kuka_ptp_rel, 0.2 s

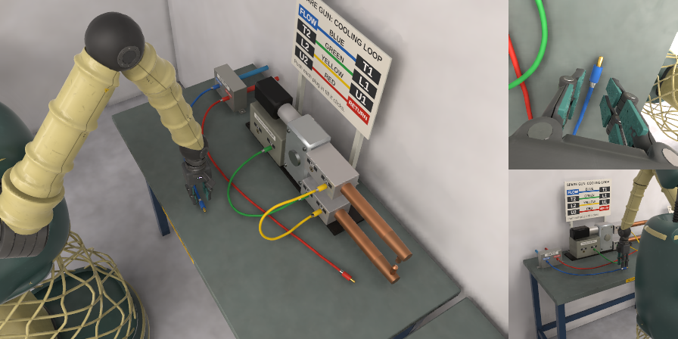R joints 142 -1 8 127 -14 -16 119, 572 -151 51, -1 0 -100, -99 14 1, 36. Torso joints 647. Camera 228 -1034 1321, 34 54 -78, 85 -52 1

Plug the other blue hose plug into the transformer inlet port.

PTP_REL {A1 -1.66, A2 -0.63, A3 -0.33, A4 -0.09, A5 0.26, A6 1.76, A7 -0.12}
